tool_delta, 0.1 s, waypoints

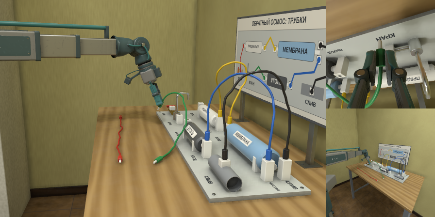R -14 260 1266, 36 93 -5, 14 -1 99, 13. Base. Camera 1209, 0 22 97, 100 -1 0

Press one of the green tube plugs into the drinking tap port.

R448516519488467478487 B500500500
